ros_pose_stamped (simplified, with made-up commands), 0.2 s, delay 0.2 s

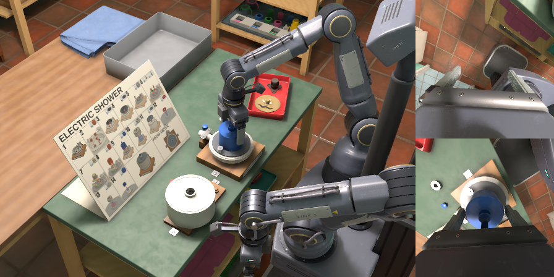R 413 -12 117, 0 0 -100, -86 50 0, 92. L 129 370 113, 0 0 -100, 42 -91 0, 110. Base. Camera -177 1031 1277, 39 -59 -71, -84 -55 0
right_pose: {position: {x: 0.4132, y: -0.0117, z: 0.1165}, orientation: {x: 0.498, y: -0.867, z: 0.000, w: 0.002}}
right_gripper: {position: 0.0920}
left_pose: {position: {x: 0.1294, y: 0.3703, z: 0.1126}, orientation: {x: 0.977, y: 0.215, z: -0.001, w: 0.001}}
left_gripper: {position: 0.1100}
base: {forward: 0.0000, left: 0.0000, turn_left: 0.000}

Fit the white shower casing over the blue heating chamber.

right_pose: {position: {x: 0.4134, y: -0.0112, z: 0.1328}, orientation: {x: 0.524, y: -0.852, z: 0.000, w: 0.000}}
left_pose: {position: {x: 0.1296, y: 0.3702, z: 0.1125}, orientation: {x: 0.977, y: 0.215, z: -0.001, w: 0.001}}
base: {forward: 0.0001, left: 0.0000, turn_left: 0.001}
